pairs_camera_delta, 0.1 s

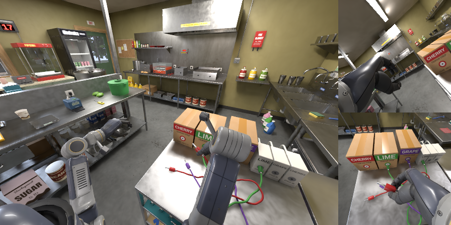R 140 174 482, -44 59 68, 81 -7 58, 12, tips 18 33 124, 21 62 126, 6 58 125, -10 43 55, -22 42 51. L -227 93 613, 34 31 89, -33 92 -20, 29, tips 15 -25 125, 24 -69 126, 7 -69 125, -10 -40 66, -22 -39 59. Base. Camera 638, 0 -87 -49

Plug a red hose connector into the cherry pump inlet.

R: position x=+54 y=-15 z=-26 rotation rx=-2.1 ry=+6.1 rz=+8.5 grip=-12 thumb thumb_x=+2 thumb_y=+33 thumb_z=-15 index index_x=-1 index_y=-24 index_z=-10 middle middle_x=-1 middle_y=-12 middle_z=-7 ring ring_x=+0 ring_y=+0 ring_z=+0 little little_x=+0 little_y=+0 little_z=+0 | L: position x=+0 y=+0 z=+0 grip=+1 thumb thumb_x=-1 thumb_y=+0 thumb_z=+0 index index_x=+0 index_y=-1 index_z=+0 ring ring_x=+0 ring_y=+0 ring_z=+0 little little_x=+0 little_y=+0 little_z=+0 | base forward=+0 left=+0 turn_left=+0.0
